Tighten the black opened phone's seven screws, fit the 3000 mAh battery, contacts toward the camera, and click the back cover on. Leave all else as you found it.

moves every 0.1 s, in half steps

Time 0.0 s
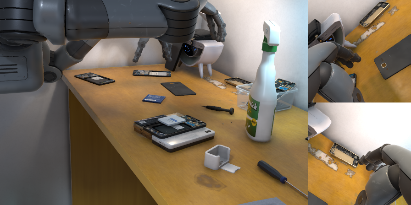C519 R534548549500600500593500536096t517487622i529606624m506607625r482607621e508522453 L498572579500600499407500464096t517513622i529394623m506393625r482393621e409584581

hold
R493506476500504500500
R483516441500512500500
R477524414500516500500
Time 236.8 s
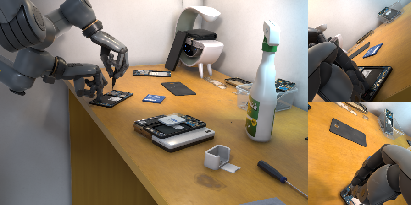C519 R469578544501600500600499495000t517538623i524553624m506556624r486543556e429531456 L461590521542588522422547458000t523456581i523461620m506456575r487460567e341535530

hold
hold
hold
R502496500
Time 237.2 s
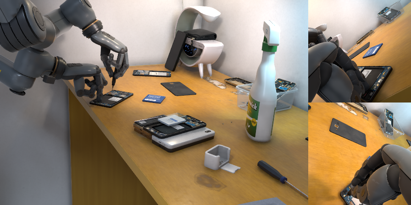C519 R469578544501600500600499495000t517538623i524553624m506556624r486543556e428531456 L461590521542588522422547458000t523456581i523461620m506456575r487460567e341535530

R502486500500498502500
R501486502500478500500
R501492502500454500500
R501498502500426500500e542490434
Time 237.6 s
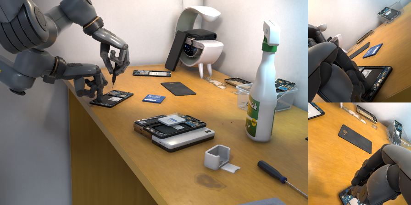C519 R469575545500600500598500518000t517538623i524553624m506556624r486543556e431531452 L461590522542588522422547458000t523456581i523461620m506456575r487460567e341535530

R501498502500402500500
R501498502500392500500
R498498501500390500500e573448433
R498498501500390500500
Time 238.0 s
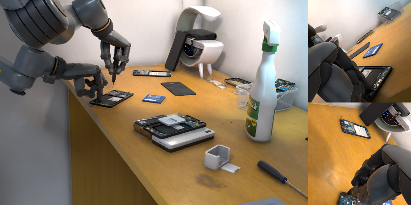C519 R469575545501600499557500582000t517538623i524553624m506556624r486543556e444524437 L461590521542588522422547458000t523456581i523461620m506456575r487460567e341535530

R500498502502398500500
R501498502501436502500
hold
hold
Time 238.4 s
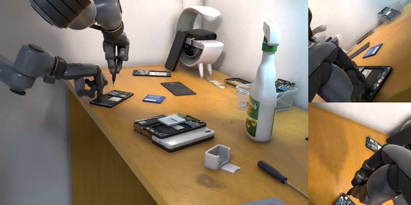C519 R468575545500600500522500598000t517538623i524553624m506556624r486543556e455513433 L461590521542588522422547458000t523456581i523461620m506456575r487460567e341535530

hold
hold
hold
R502502500
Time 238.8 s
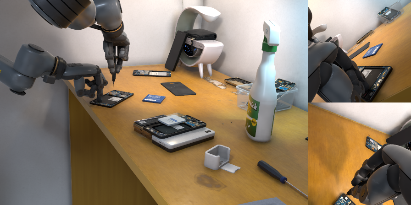C519 R468575545500600500522500598000t517538623i524553624m506556624r486543556e455513433 L461590521542588522422547458000t523456581i523461620m506456575r487460567e341535530

hold
hold
hold
hold
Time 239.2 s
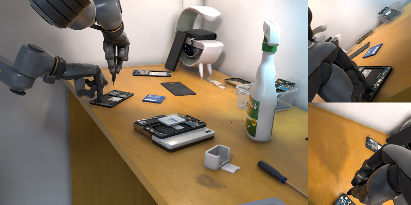C519 R468575545500600500522500598000t517538623i524553624m506556624r486543556e455513433 L461590521542588522422547458000t523456581i523461620m506456575r487460567e341535530

hold
hold
R500502500500462500500
R498502500500424500500
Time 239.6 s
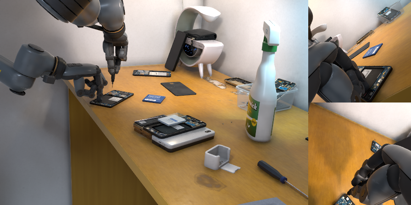C519 R468575545500600500504500600000t517538623i524553624m506556624r486543556e458511434 L461590521542588522422547458000t523456581i523461620m506456575r487460567e341535530

R504500499500410500500
R502502499500412500500
R502500499500412500500
R499500498500404500500
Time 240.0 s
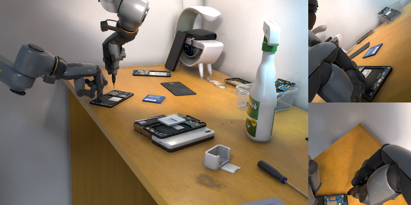C519 R468576544501600500442501582000t517538623i524553624m506556624r486543556e467498443 L461590521542588522422547458000t523456581i523461620m506456575r487460567e341535530

R499500498500398502500
R499502498498392501500 Li500503498
R500502498498390501500
R500502498500388500500
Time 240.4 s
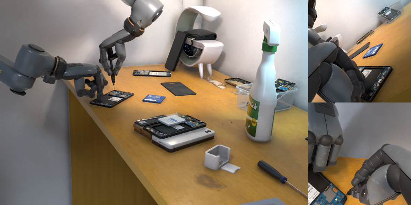C519 R468576543500600500401500517000t517538623i524553624m506556624r486543556e465497463 L461590522542588522422547458000t523456581i523461619m506456575r487460567e341535530

R500500498500396500500
R500498498498434500500 Li500503499
Li500504498
hold
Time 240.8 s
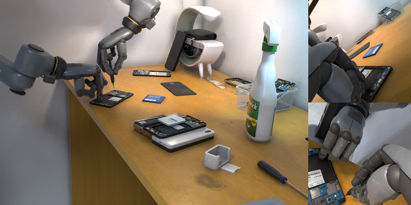C519 R468576543500600501403500478000t517538623i524553624m506556624r486543556e460495478 L461590522542588522422547458000t523456581i523461620m506456575r487460567e341535530

hold
hold
hold
hold
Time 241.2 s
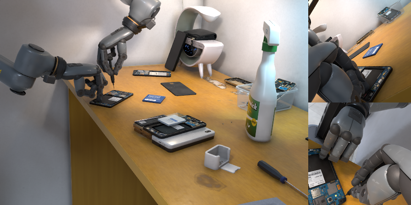C519 R468576543500600500403500478000t517538623i524553624m506556624r486543556e460495478 L461590522542588522422547458000t523456581i523462619m506456575r487460567e341535530

hold
hold
hold
hold
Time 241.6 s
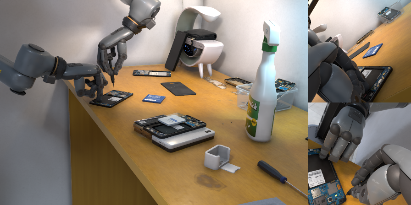C519 R468576543500600500403500478000t517538623i524553624m506556624r486543556e460495478 L461590522542588522422547458000t523456581i523462619m506456575r487460567e341535530

hold
R502506500
R502508500
R500510502
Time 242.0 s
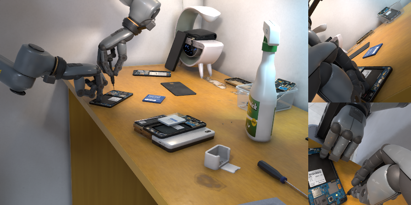C519 R468577543500600500403500478000t517538623i524553624m506556624r486543556e460495478 L461590522542588522422547458000t523456581i523462619m506456575r487460567e341535530

R500508502
R500508502
R500506502 Li500504498
hold
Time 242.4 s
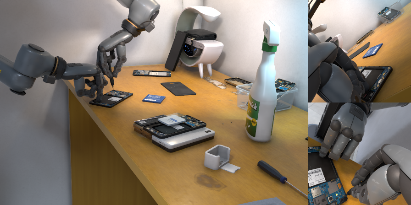C519 R467578543500600500403500478000t517538623i524553624m506556624r486543556e459496479 L461590521542588522422547458000t523456581i523462619m506456575r487460567e341535530

R502504500
hold
hold
hold
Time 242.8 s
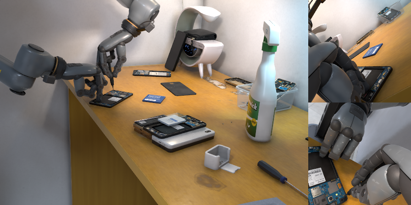C519 R467578543500600500403500478000t517538623i524553624m506556624r486543556e459496479 L461590521542588522422547458000t523456581i523462619m506456575r487460567e341535530

Li500503498
hold
hold
hold
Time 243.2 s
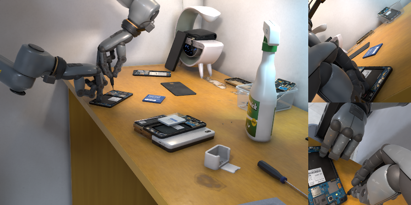C519 R467578543500600500403500478000t517538623i524553624m506556624r486543556e459496479 L461590522542588522422547458000t523456581i523462619m506456575r487460567e341535530

hold
hold
R502498500
R502494500t500522491i500494498m500484491
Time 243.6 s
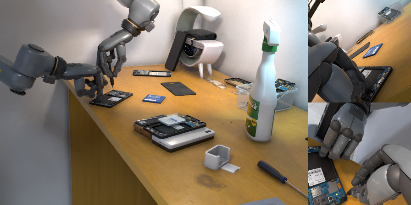C519 R468578543500600500403500478000t517538623i524553624m506556624r486543556e459496479 L461590522542588522422547458000t523456581i523462619m506456575r487460567e341535530

Li500503499
R500498500 Li500503499
R498502500 Li500503498
R500506500 Li500503498
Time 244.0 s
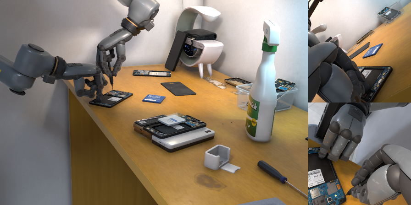C519 R467577543500600500403500478000t516539623i524553624m506556624r486543556e459495478 L461590521542588522422547458000t523456581i523462619m506456575r487460567e341535530

R502508500
R501506502
hold
R502504500
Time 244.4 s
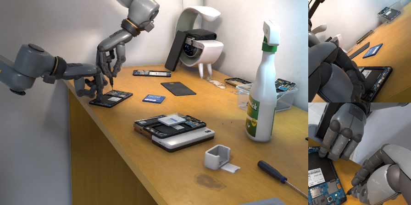C519 R467578543500600500403500478000t516539623i524553624m506556624r486543556e459496479 L461590522542588522422547458000t523456581i523462619m506456575r487460567e341535530

hold
hold
hold
hold
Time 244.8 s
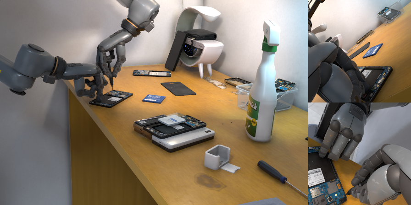C519 R467578543500600500403500478000t516539623i524553624m506556624r486543556e459496479 L461590522542588522422547458000t523456581i523462619m506456575r487460567e341535530

hold
hold
hold
Li500504498
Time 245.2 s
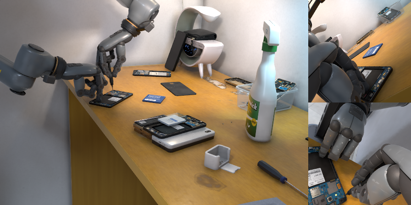C519 R467578543500600500403500478000t516539623i524553624m506556624r486543556e459496479 L461590522542588522422547458000t523456581i523462619m506456575r487460567e341535530

hold
R502504500500510502500
R501506502500536502500e516504469
R501508502500566500500
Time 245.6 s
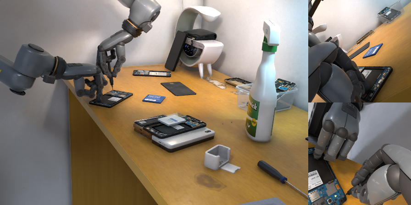C519 R467578544500600500400500495000t516539623i524553624m506556625r486543556e460496476 L461590522542588522422547458000t523456581i523462619m506456575r487460567e341535530

R501508502500590500500 Li500503498
R502506500500602502500e528514390
R504506501501608502500
R505508503502606500500
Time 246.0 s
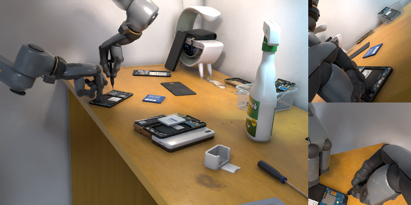C519 R467578544501600500423501564000t516539623i524553624m506556625r486543556e466499455 L461590522542588522422547458000t523456581i523462619m506456575r487460567e341535530

R505508503502602500500t502521491 Li500503499
R502508500501596502500e488522423
R502508500501590502500e472542436
R503506503501588502500e457558449
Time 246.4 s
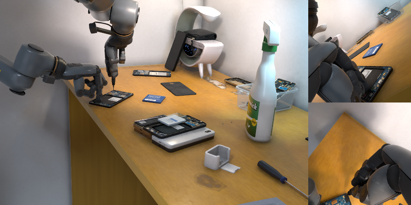C519 R468578545500600499473501596000t516539623i524553624m506556625r486543556e464503439 L461590521542588522422547458000t523456581i523462619m506456575r487460567e341535530

R503506503502592500500
R504506501502600500500 Li500503498
R504506501502606500500 Li500502499
R506508499500608500500
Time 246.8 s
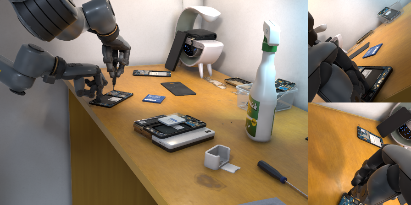C519 R469578545499600500551500586000t516539623i524553624m506556625r486543556e449520435 L461590521542588522422547458000t523456581i523462619m506456575r487460567e341535530

R507508498500610500500
R505508497500610500500e419550565 Li500501499
R503508497498610500500e432532578
R501508496498610500500t504521491i500495498m500481490e450516589 Li500501499
